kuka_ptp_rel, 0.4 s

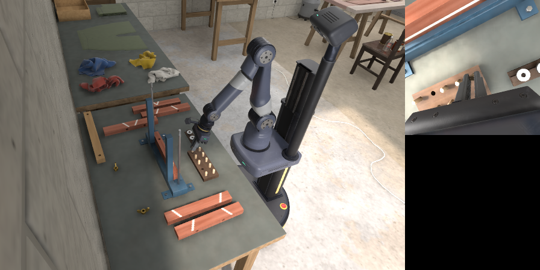R joints 8 19 123 -1 18 1, 410 -47 819, 34 -5 -94, -14 -99 0, 11. Torso joints 400. Base. Camera 841 846 1789, -35 -66 -67, -91 41 7

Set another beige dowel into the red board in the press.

PTP_REL {A1 3.50, A2 1.66, A3 -14.02, A4 -0.70, A5 12.43, A6 0.16}
GRIP(0.0)
